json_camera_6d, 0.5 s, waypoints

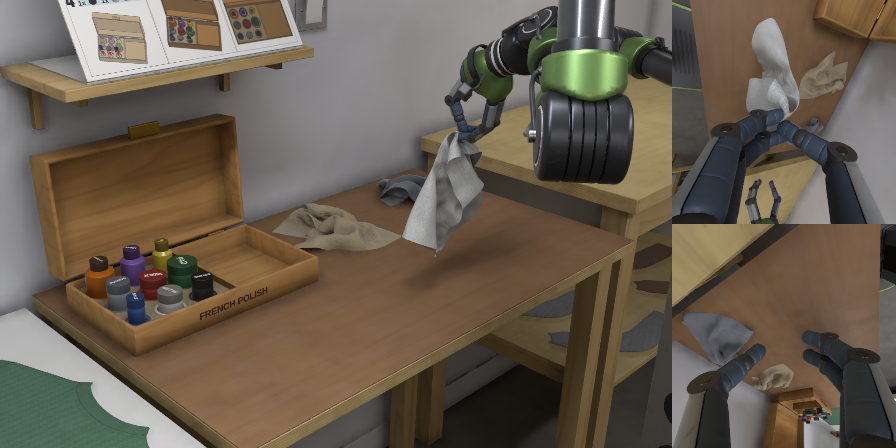R 430 -165 1756, -34 88 32, 34 43 -84, 40, tips 0 -29 146, 12 28 147, -12 28 147. L 214 -157 1447, -22 69 69, -72 -59 36, 0, tips 0 2 140, 12 -7 145, -12 -2 142. Base. Camera 1527, 1 -92 -39
{"right": {"position": [0.430, -0.165, 1.756], "rotation": [0.876, 0.177, 0.448, 0.340, 0.432, -0.835], "gripper": 0.040, "thumb": [0.000, -0.029, 0.146], "index": [0.012, 0.028, 0.147], "middle": [-0.012, 0.028, 0.147]}, "left": {"position": [0.214, -0.157, 1.447], "rotation": [-0.660, 0.413, -0.627, -0.717, -0.594, 0.365], "gripper": 0.000, "thumb": [0.000, 0.002, 0.140], "index": [0.012, -0.007, 0.145], "middle": [-0.012, -0.002, 0.142]}, "base": [0.000, 0.000, 0.000]}

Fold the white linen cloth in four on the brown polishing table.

{"right": {"position": [0.430, -0.165, 1.757], "rotation": [0.877, 0.176, 0.447, 0.337, 0.440, -0.833], "gripper": 0.040, "thumb": [0.000, -0.029, 0.146], "index": [0.012, 0.028, 0.147], "middle": [-0.012, 0.028, 0.147]}, "left": {"position": [0.224, -0.104, 1.502], "rotation": [-0.660, 0.411, -0.629, -0.717, -0.595, 0.364], "gripper": 0.000, "thumb": [0.000, -0.015, 0.130], "index": [0.012, 0.013, 0.135], "middle": [-0.012, 0.010, 0.136]}, "base": [0.000, 0.000, 0.000]}
